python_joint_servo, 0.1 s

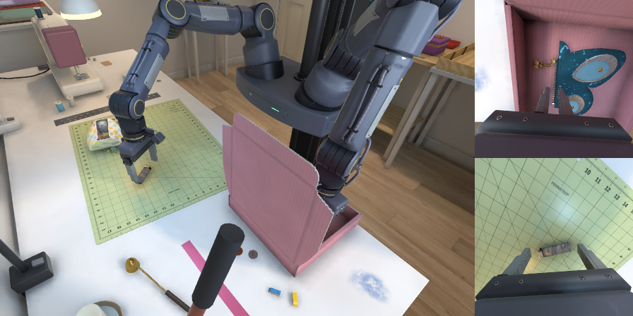R joints -2 81 21 51 -48 61 -89, 622 -56 45, 0 0 -100, 84 55 0, 94. L joints 33 41 -7 113 -31 18 -11, 341 394 49, 0 -5 -100, -1 -100 5, 16. Torso joints 570. Base. Camera 768 610 621, -47 -60 -65, -80 60 2
right.servo_j([-0.027, 1.420, 0.360, 0.894, -0.836, 1.059, -1.551])
right.gripper.move(0.094)
left.servo_j([0.580, 0.709, -0.121, 1.978, -0.533, 0.309, -0.183])
left.gripper.move(0.016)
torso.move(0.570)
base.move(0.000, 0.000, 0.000)

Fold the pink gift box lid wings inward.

right.servo_j([-0.025, 1.285, 0.359, 1.036, -0.812, 1.070, -1.472])
right.gripper.move(0.086)
left.servo_j([0.588, 0.567, -0.047, 2.024, -0.548, 0.433, -0.300])
